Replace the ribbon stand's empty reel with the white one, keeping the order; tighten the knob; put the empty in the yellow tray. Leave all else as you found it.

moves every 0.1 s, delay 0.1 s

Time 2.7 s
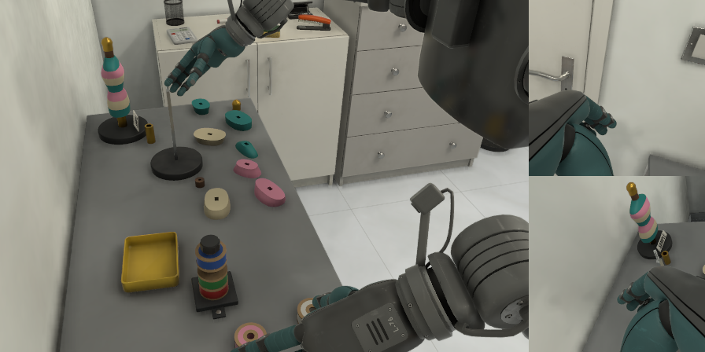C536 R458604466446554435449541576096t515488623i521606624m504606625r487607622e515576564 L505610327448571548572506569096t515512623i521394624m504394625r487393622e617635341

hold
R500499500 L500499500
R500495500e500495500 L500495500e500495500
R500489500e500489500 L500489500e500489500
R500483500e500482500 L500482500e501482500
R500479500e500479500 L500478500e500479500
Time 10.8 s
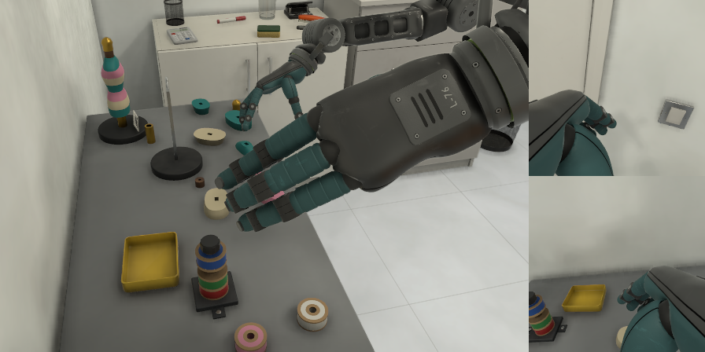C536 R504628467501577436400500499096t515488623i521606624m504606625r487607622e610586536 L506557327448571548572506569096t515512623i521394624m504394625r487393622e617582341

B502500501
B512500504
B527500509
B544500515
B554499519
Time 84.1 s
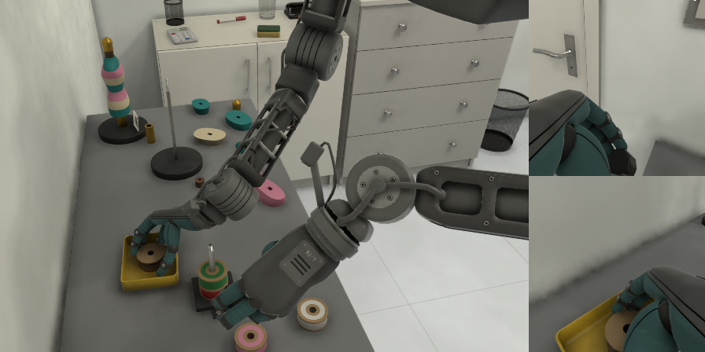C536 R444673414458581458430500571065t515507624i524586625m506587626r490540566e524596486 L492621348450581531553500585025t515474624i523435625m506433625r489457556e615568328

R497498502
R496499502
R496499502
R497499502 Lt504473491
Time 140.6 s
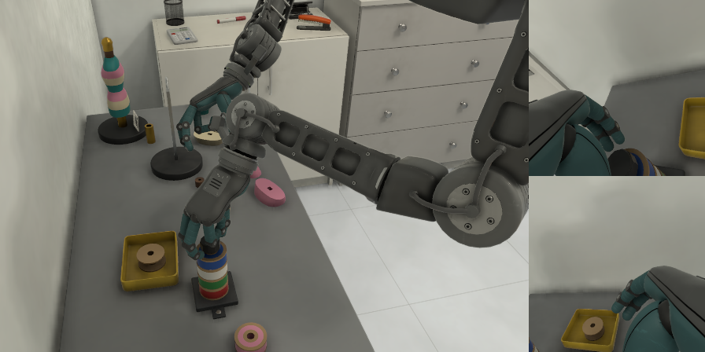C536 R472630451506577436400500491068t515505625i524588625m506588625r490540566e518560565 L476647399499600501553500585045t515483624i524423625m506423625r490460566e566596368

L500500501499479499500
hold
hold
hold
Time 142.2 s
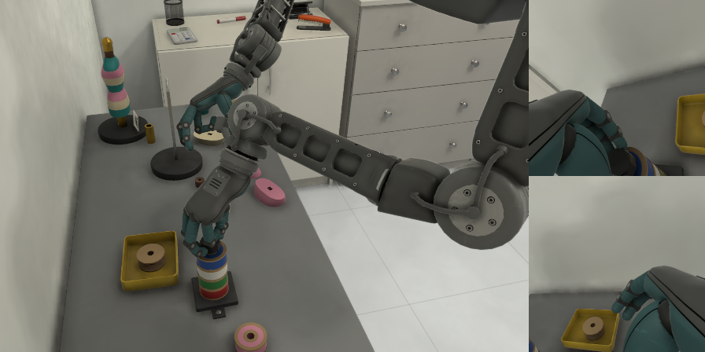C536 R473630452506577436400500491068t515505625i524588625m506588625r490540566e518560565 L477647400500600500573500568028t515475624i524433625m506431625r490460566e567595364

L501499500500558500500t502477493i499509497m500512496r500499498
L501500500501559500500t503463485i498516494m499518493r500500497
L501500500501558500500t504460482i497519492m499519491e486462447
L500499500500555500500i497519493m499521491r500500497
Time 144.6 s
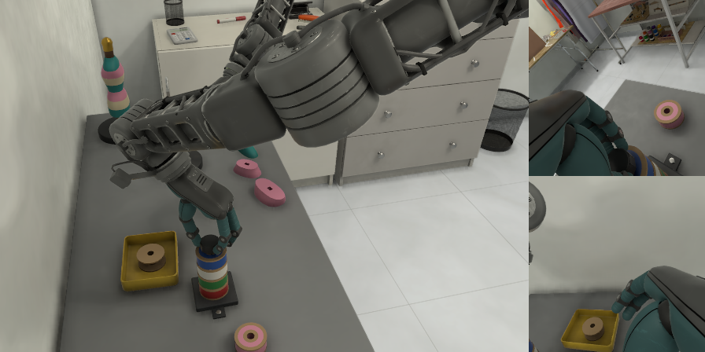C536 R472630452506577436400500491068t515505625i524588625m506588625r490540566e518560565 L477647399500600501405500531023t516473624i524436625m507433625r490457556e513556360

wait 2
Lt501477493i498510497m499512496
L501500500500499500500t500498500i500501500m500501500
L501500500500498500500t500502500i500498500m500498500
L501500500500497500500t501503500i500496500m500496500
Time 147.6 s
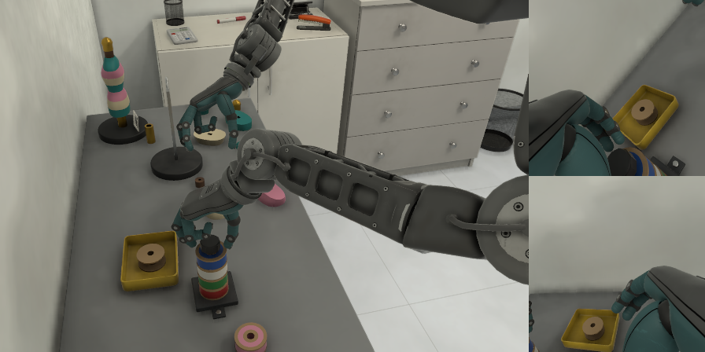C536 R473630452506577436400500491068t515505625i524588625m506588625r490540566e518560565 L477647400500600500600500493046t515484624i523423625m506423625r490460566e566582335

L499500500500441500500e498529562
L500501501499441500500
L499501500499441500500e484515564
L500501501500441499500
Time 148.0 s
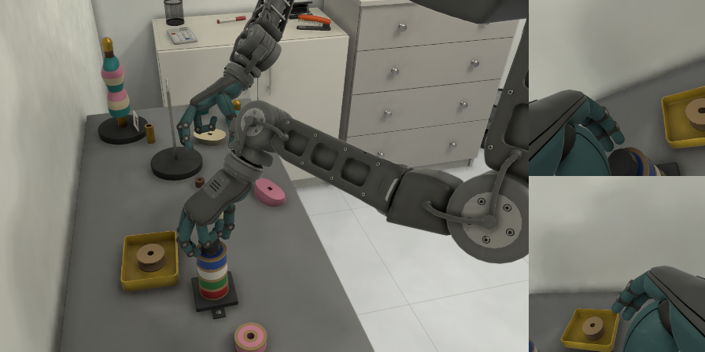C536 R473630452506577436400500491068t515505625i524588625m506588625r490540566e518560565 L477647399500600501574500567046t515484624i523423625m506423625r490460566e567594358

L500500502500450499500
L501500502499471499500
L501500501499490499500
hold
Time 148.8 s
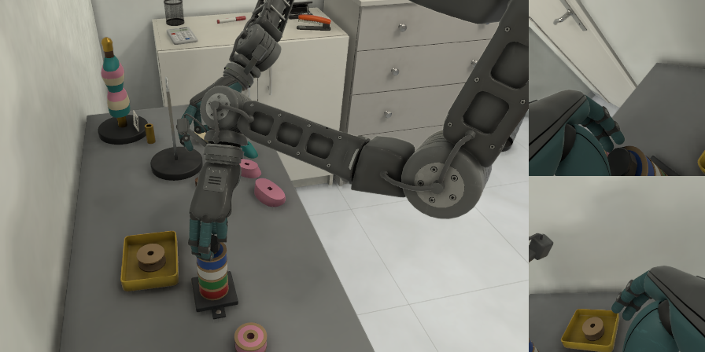C536 R472630452506577436400500491068t515505625i524588625m506588625r490540566e518560565 L477647400500600500517500599045t515484624i523423625m506423625r490460566e560596379

L500500500500502500500
L500500500500502500500i500504500
L500500500500503500500t500497500i500504500m500505500
L500500500500504500500t500497500i500504500
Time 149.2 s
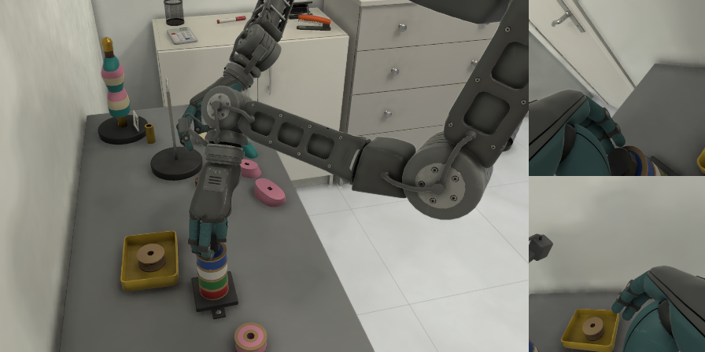C536 R472630451506577436400500491068t515505625i524588625m506588625r490540566e518560565 L477647400500600500519500598037t515479624i523427625m506428625r490460566e560596379

L500500500500508500500i500504500m500505500
L500500500500525500500t500497500i500504500m500499500e508499472
L500500500500544500500t500497500i500504500m500499500
L500500499500555500500t500497501i500504501
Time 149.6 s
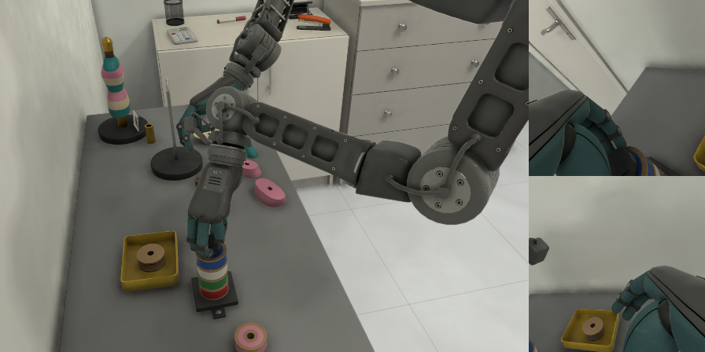C536 R472630452506577436400500491068t515505625i524588625m506588625r490540566e518560565 L476647400500600500534500594030t515477624i523432625m506431625r490460566e562596374

L500500500500558500500t500494499i500502499m500504499e514486436
L500500500500559500500t501478494i499509497m500511496r500499498
L501500499500559500500t503464486i498516494m499518493r500500497e502472438
L501499499500558500500t504461482i497519493m499519492
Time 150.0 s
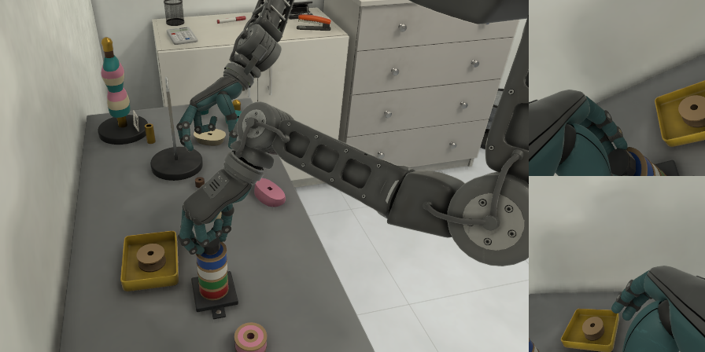C536 R473630452506577436400500491068t515505625i524588625m506588625r490540566e518560565 L477647400501600500590500543027t516475624i524434625m506432625r490460565e568591350

L500499499500558500500t504461483i497520493m499521492r500500497
L500499499500555500500i497521493r500500497e477460457
L500499500501551500500
L499499500501546500500t504462482r500500497
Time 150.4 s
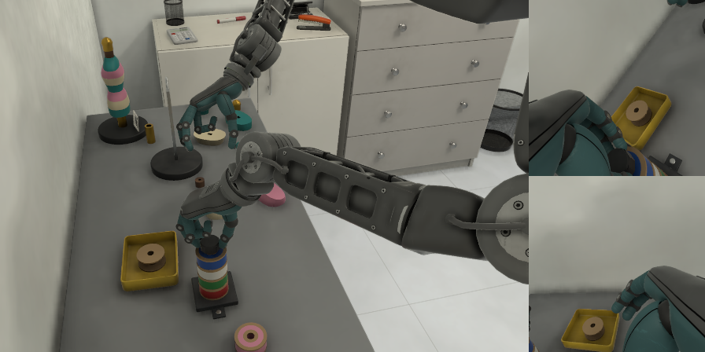C536 R473630451506577436400500491068t515505625i524588625m506588625r490540566e518560565 L478647400500600499594499466024t516472624i523435625m506432625r490460561e563577330

L499500500501541500500
L499500500500537500500
L498500499500536499500i498519493r500499498
L498500499500536499500
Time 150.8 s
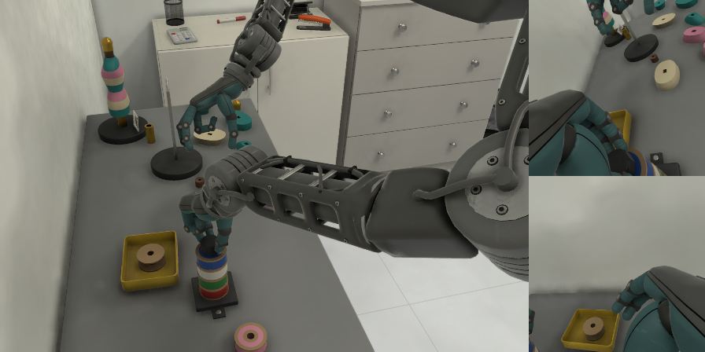C536 R472630451506577436400500491068t515505625i524588625m506588625r490540566e518560565 L478647400500600500560500420024t515473624i523436625m506433625r490460559e550563322

L498500500500537500500
L498500500500539500500t503462482r500499499
L498500500500546500500
L497500500499552499500
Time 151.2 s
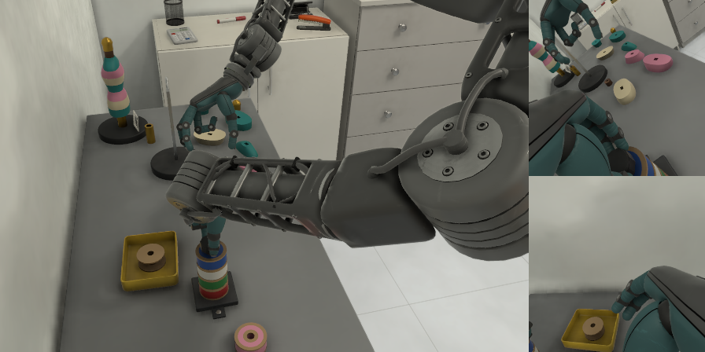C536 R473630451506577436400500491068t515505625i524588625m506588625r490540566e518560565 L478647399500600500514500401023t516473624i525436625m506433625r490459557e541560325

L497500501499556500500r500499499
L497500501499558500500
L498500501499559500500e461494545
L498500501499560499500
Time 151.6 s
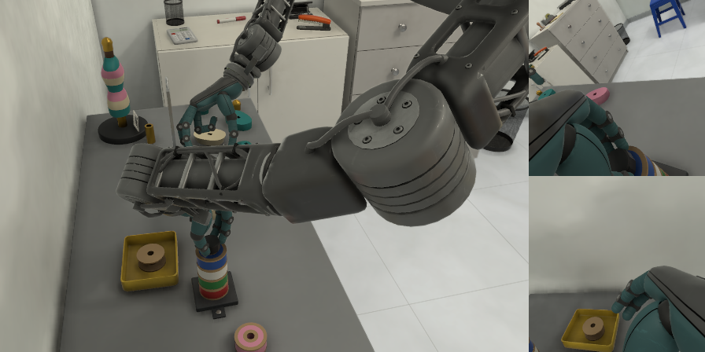C536 R473630451506577436400500491068t515505625i524588625m506588625r490540566e518560565 L478647399499600500444500417023t517473624i525436625m506433625r490457556e528561338

L498500500499560499500
L498500500499556500500e476491539
L499500499499543500500t496462482m500518492
L499500498498529500500
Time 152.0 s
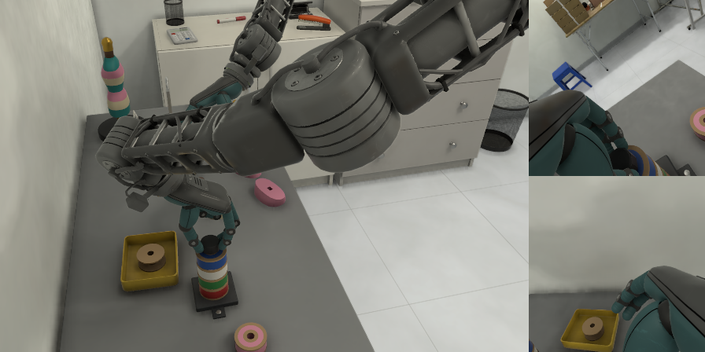C536 R472630452506577436400500491068t515505625i524588625m506588625r490540566e518560565 L477647399500600501402500482023t523473624i524434625m506435625r490457556e516558354

L499500498498522500500t491462482i497521492m500516492
L500500499500494500500
Lt489462482
hold
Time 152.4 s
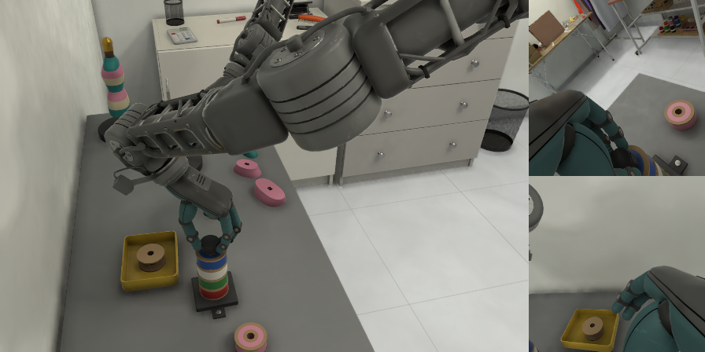C536 R472630452506577436400500491068t515505625i524588625m506588625r490540566e518560565 L477647399500600501400500506022t524472624i525435625m505435625r490457556e514557358

Li496518493m501520491
hold
L500500500500500500500t493463482
hold
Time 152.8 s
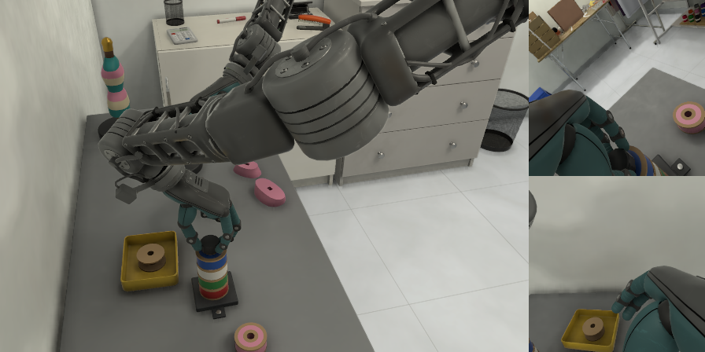C536 R472630451506577436400500491068t515505625i524588625m506588625r490540566e518560565 L477647398500600501400501496022t520472624i526436625m505433625r490457556e515557357

hold
L501500501
Lt496474490i496512496m501515494
L501500502500500500500t498492498i499504499m501504499
L501500503500499500500t500501500i500499500m500499500
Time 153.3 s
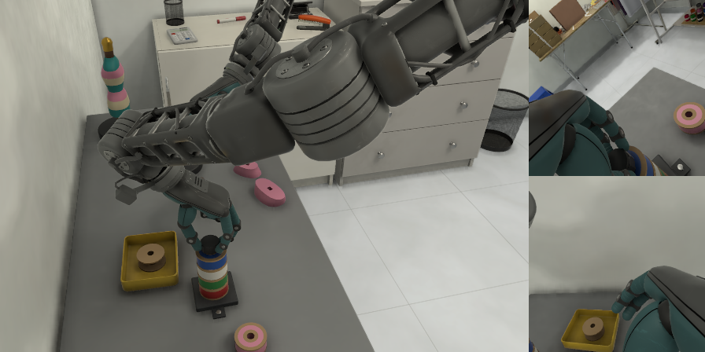C536 R472630451506577436400500491068t515505625i524588625m506588625r490540566e518560565 L477647398501600501400501495023t519472624i525436625m505433625r490457556e515557357

L501500503500497501500t500503500i501497500m500496500
L501500502500496501500t499505500i500495500m500494500r500500501
Lt497517500i501481500m500481500r500502505
Lt495525499i498477500m501480500r500501505
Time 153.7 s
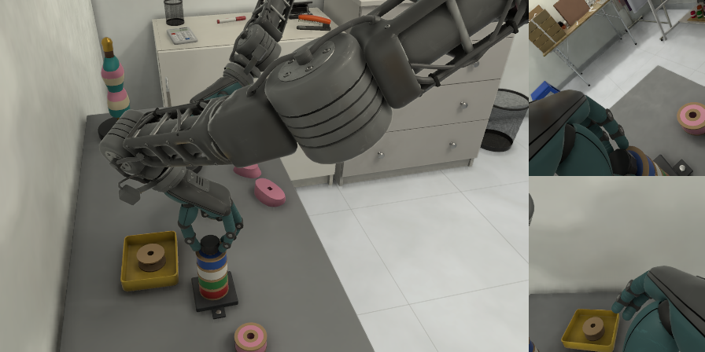C536 R472630451506577436400500491068t515505625i524588625m506588625r490540566e518560565 L477647399500600501400500491033t520478624i526431625m505428625r490457556e516558356

Lt496520499i498482500m501486500r500501505
L499498500t498508500m501495500r500501505
L499492500t499499501i499499500m501499500r500501505
L500484500
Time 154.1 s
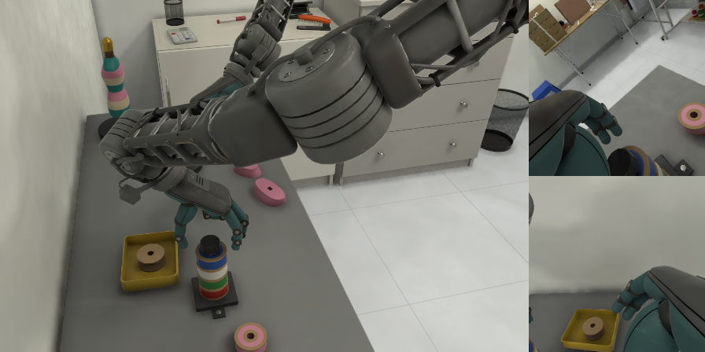C536 R472630451506577436400500491068t515505625i524588625m506588625r490540566e518560565 L477647399500600501400500491073t515499624i524411625m506411625r490459563e516558356

L501475499
L502469497t500499500
L505462491
L511461482e507480467
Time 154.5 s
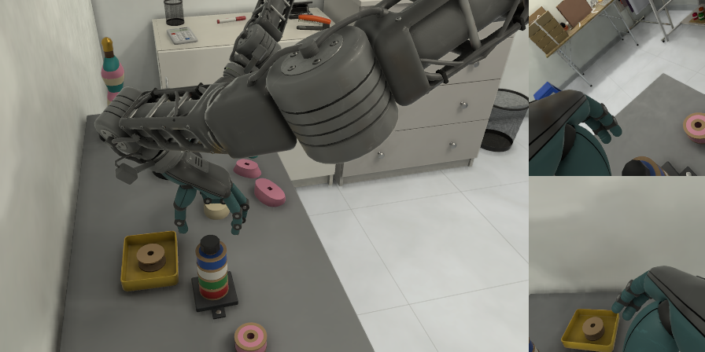C536 R472630452506577436400500491068t515505625i524588625m506588625r490540566e518560565 L477636399500600501400500491070t515496625i524411625m506411625r490459566e516554351

L517466474e512480462
L519475471e516484464
L516485476
L511490483
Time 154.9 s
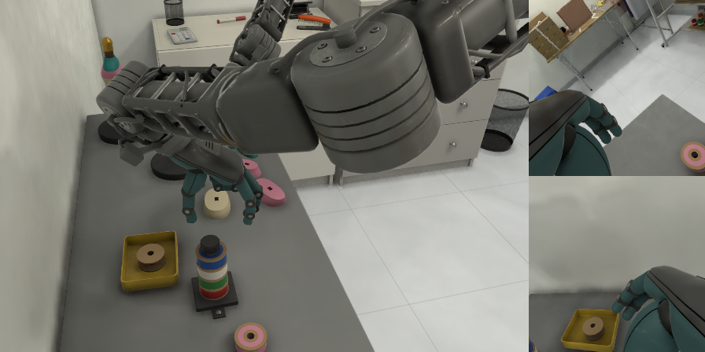C536 R472630451506577436400500491068t515505625i524588625m506588625r490540566e518560565 L484624389499600501400500491070t515496625i524411625m506411625r490459566e521547337

L505496492
hold
hold
hold
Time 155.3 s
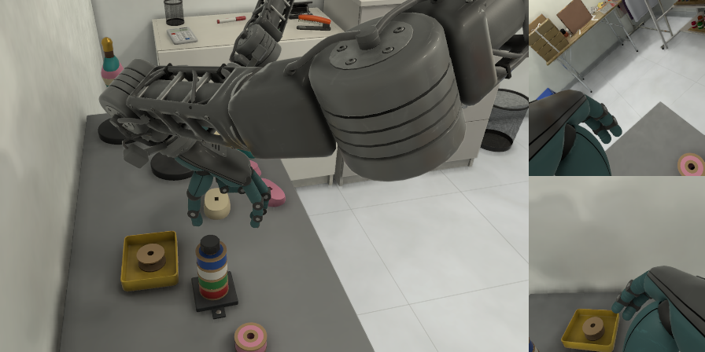C536 R472630452506577436400500491068t515505625i524588625m506588625r490540566e518560565 L486622385500600501400500491070t515496625i524411625m506411625r490459566e524545332

hold
hold
hold
hold
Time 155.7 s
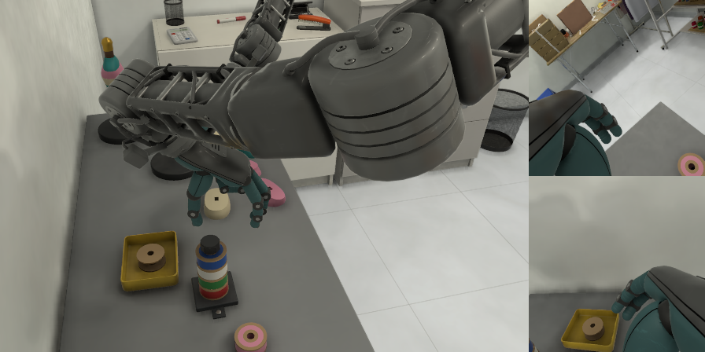C536 R472630451506577436400500491068t515505625i524588625m506588625r490540566e518560565 L486622386500600501400500491070t515496625i524411625m506411625r490459566e524546332

hold
hold
hold
hold
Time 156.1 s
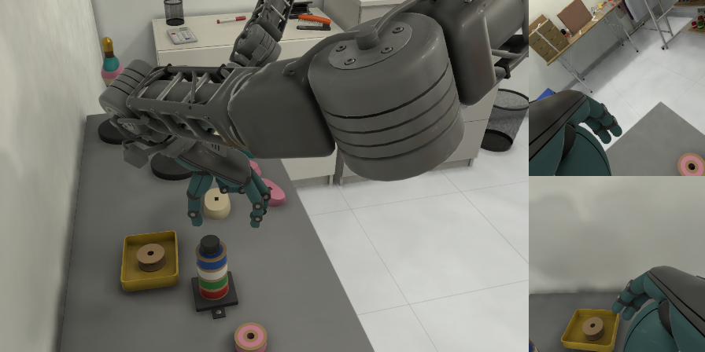C536 R472630451506577436400500491068t515505625i524588625m506588625r490540566e518560565 L486622386500600501400500491070t515496625i524411625m506411625r490459566e524546332

done
